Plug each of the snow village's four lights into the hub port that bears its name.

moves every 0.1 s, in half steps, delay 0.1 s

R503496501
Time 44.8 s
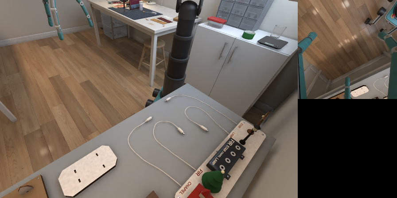C544 R421556407500600500592500461175t500404700i583548700m417548700e419488498

R511498496t500506500i495497500m505497500
R521498488t500512500i490494500m510494500
R527498485t500512500i490494500m510494500
Rt500511500i491495500m509495500
R511496496t500511500i490495500m510495500
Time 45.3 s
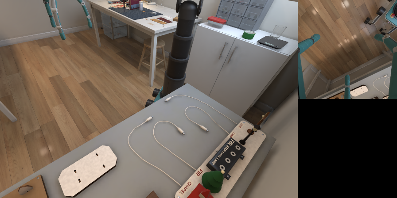C544 R423556405500600500592500461156t500416700i573542700m427542700e419489497

Rt500511500i491495500m509495500
Rt500511500i491495500m509495500
Rt500511500i491494500m509494500
Rt500511500i491494500m509494500
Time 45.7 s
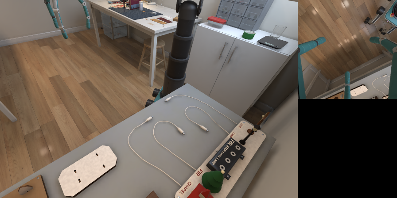C544 R424556405500600500592500461128t500430700i562536700m438536700e419489496

Rt500511500i490494500m510494500
R504496500t500511500i490495500m510495500
R507494502t500511500i490495500m510495500
Rt500512500i490494500m510494500
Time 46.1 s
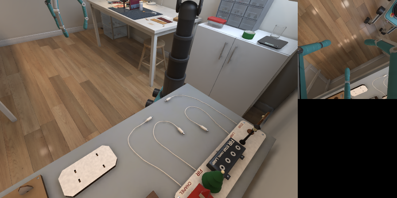C544 R424556405500600500592500461098t500446700i549528700m451528700e419489496

Rt500512500i490494500m510494500
Rt500512500i490494500m510494500
Rt500512500i489494500m511494500
Rt500513500i489494500m511494500
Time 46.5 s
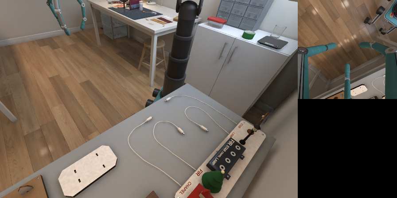C544 R425556405500600500592500461068t500462700i536521700m464521700e419489496

Rt500511500i489494500m511494500
Rt500506500i495497500m505497500
Ri495497500m505497500 B500500502
Rt500505498i494496498m506496498 B501498510
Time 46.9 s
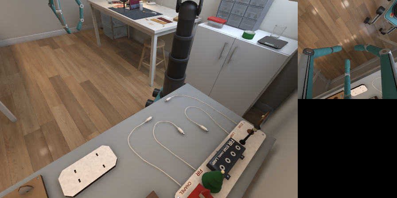C544 R425556405500600500592500461039t500476700i523514700m477514700e419489496

Rt500501500i498498500m502498500 B502496523
Rt500499500 B504494538
Ri501501501m499501501 B505492550
B506490560
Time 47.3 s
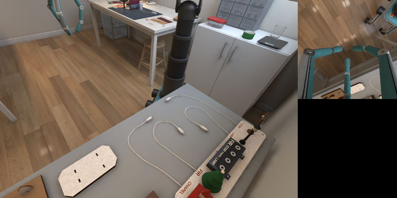C544 R428556396500600500594500467033t500477699i520511700m480511700e416489487

B506489569
B507489575
B508488578
B508488577
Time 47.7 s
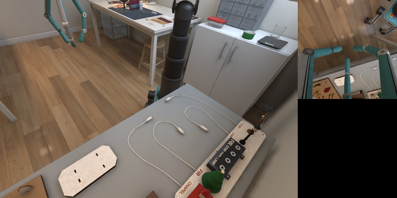C544 R441556371500600500599500485034t500476699i520512700m480512700e412489458

B508489574
B507490569
B506491561
B505492551
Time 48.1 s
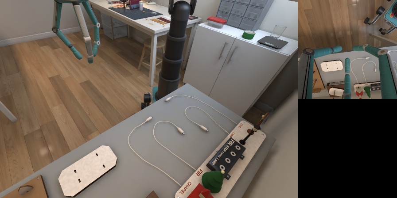C544 R461556346500600500600500507034t500476699i520512700m480512700e415489425

B504494538
B502496524
B501498511
hold
